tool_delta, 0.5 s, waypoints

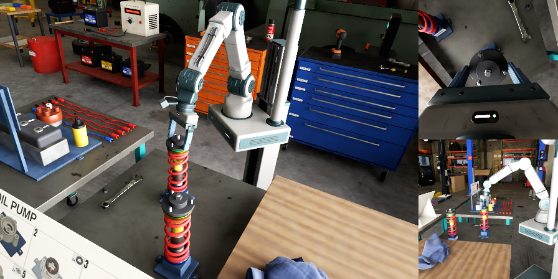R -72 575 917, -16 98 -13, -61 1 79, 88. Base. Camera 868, 4 52 85, 100 -7 0

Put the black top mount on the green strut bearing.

R500500499500500500517 B500500500
